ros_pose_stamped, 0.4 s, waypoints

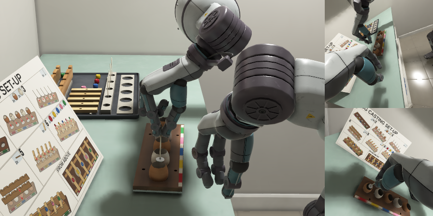R 686 107 140, 7 -2 -100, 94 -32 7, 0, tips 21 44 154, 25 63 155, 9 54 91. L 638 349 141, 0 -1 -100, -15 99 0, 20, tips 21 -38 153, 30 -78 155, 6 -78 154. Base. Camera 923 974 559, -25 -89 -38, -96 26 2
right_pose: {position: {x: 0.6864, y: 0.1071, z: 0.1396}, orientation: {x: 0.812, y: 0.583, z: 0.022, w: 0.027}}
right_gripper: {position: 0.0000}
right_thumb: {thumb_x: 0.0210, thumb_y: 0.0439, thumb_z: 0.1535}
right_index: {index_x: 0.0253, index_y: 0.0630, index_z: 0.1545}
right_middle: {middle_x: 0.0087, middle_y: 0.0538, middle_z: 0.0907}
left_pose: {position: {x: 0.6379, y: 0.3490, z: 0.1415}, orientation: {x: 0.077, y: -0.997, z: 0.002, w: 0.002}}
left_gripper: {position: 0.0197}
left_thumb: {thumb_x: 0.0212, thumb_y: -0.0379, thumb_z: 0.1530}
left_index: {index_x: 0.0298, index_y: -0.0777, index_z: 0.1546}
left_middle: {middle_x: 0.0059, middle_y: -0.0784, middle_z: 0.1541}
base: {forward: 0.0000, left: 0.0000, turn_left: 0.000}

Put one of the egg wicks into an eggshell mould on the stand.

right_pose: {position: {x: 0.6887, y: 0.1064, z: 0.1323}, orientation: {x: 0.812, y: 0.583, z: 0.022, w: 0.027}}
right_thumb: {thumb_x: 0.0217, thumb_y: 0.0479, thumb_z: 0.1524}
right_index: {index_x: 0.0250, index_y: 0.0653, index_z: 0.1549}
right_middle: {middle_x: 0.0087, middle_y: 0.0538, middle_z: 0.0906}
left_pose: {position: {x: 0.6379, y: 0.3490, z: 0.1414}, orientation: {x: 0.077, y: -0.997, z: 0.002, w: 0.002}}
left_gripper: {position: 0.0202}
left_thumb: {thumb_x: 0.0210, thumb_y: -0.0379, thumb_z: 0.1530}
left_index: {index_x: 0.0298, index_y: -0.0779, index_z: 0.1547}
left_middle: {middle_x: 0.0060, middle_y: -0.0785, middle_z: 0.1541}
